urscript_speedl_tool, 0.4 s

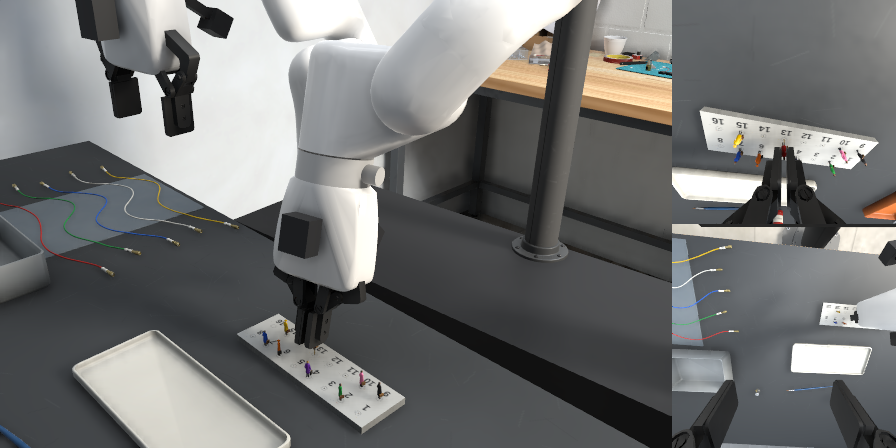R -194 179 649, 0 100 0, 74 0 -68, 89. L -25 375 551, -14 97 -21, 83 0 -56, 5. Camera 426, 0 43 90, 100 0 0

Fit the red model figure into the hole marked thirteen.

speedl(in_tool([0.000, 0.000, 0.000, 0.00, 0.00, 0.00]), a=5) # right
rq_move(0) # right
speedl(in_tool([0.001, 0.000, 0.004, 0.00, 0.00, 0.00]), a=5) # left
rq_move(249) # left
